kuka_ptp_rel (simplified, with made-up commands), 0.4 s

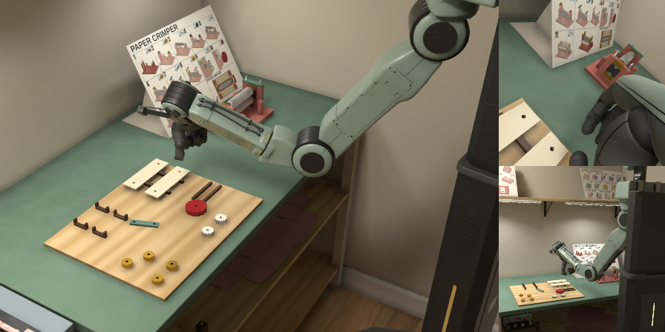R joints -29 29 86 -39 -110 81, 645 176 93, 4 4 -100, 41 -91 -2, 13, tips 23 33 129, 23 80 131, 8 53 90, -13 49 79. Torso joints 637. Base. Camera -440 1326 1099, 50 -67 -55, -79 -62 3

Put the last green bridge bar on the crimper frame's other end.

PTP_REL {A1 -10.21, A2 3.56, A3 -9.79, A4 -0.61, A5 0.97, A6 8.51}
GRIP(13.3)
